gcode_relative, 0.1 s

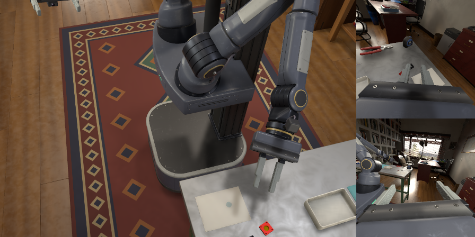R 468 -58 243, -21 97 -7, 95 22 21, 110. L 40 625 137, 50 73 -47, 84 -54 8, 27. Camera 324 890 859, -15 -57 -81, -97 25 0

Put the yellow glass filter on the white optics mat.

T2 G91 G1 X-0.4 Y2.5 Z-6.5 A-1.9 B0.9 C3.4 S22.5
